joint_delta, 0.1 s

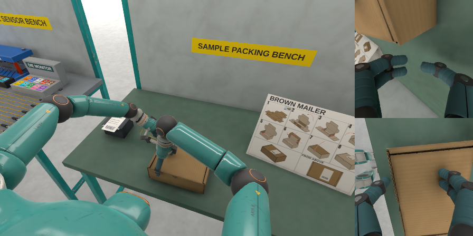R joints 75 21 -59 88 65 -90 74, 452 55 89, 7 14 -99, 100 1 7, 90, tips 0 -53 145, 12 52 147, -12 55 145. L joints 88 45 -108 59 -10 38 65, 615 108 54, 19 -70 -69, 21 72 -66, 21, tips 0 20 129, 12 -18 130, -12 -19 131. Torso joints 476. Base. Camera 22 -185 752, 70 29 -65, 37 -93 -1

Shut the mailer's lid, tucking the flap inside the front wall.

R517506518515517476510496t500500501i500500500m500492501 L542525467546463487500501t500500500i500500500m500500500 B500500500
